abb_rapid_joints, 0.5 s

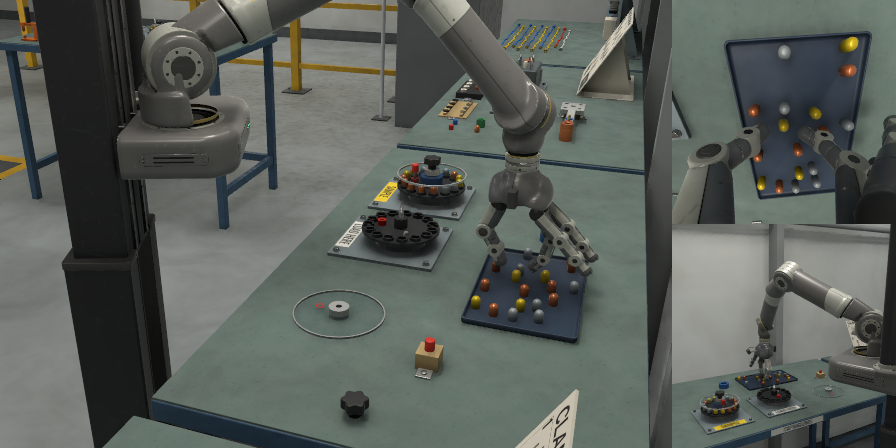R joints -17 58 -37 90 31 51 -23, 670 -92 51, 5 -3 -100, 88 -48 5, 38, tips 0 -32 176, 30 124 157, 0 29 178, -30 125 157. Torso joints 873. Base. Camera 316 -1314 666, 1 91 -41, 100 -2 0
MoveAbsJ [-17.4,58.4,-36.8,90.0,31.1,51.3,-22.8], vmax, fine, tool0;
g_MoveTo 37.6;
Set_thumb [0.0,-31.6,176.1];
Set_index [30.3,124.5,156.9];
Set_middle [0.0,29.3,177.9];
Set_ring [-30.3,124.9,156.6];
Set_torso [872.9];
Set_base [0.0,0.0,0.0];

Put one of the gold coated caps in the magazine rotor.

MoveAbsJ [-15.8,61.0,-35.1,89.0,32.9,49.0,-23.2], vmax, fine, tool0;
g_MoveTo 14.6;
Set_thumb [0.0,-22.6,174.5];
Set_index [30.3,121.5,159.9];
Set_middle [0.0,18.1,175.9];
Set_ring [-30.3,121.4,159.6];
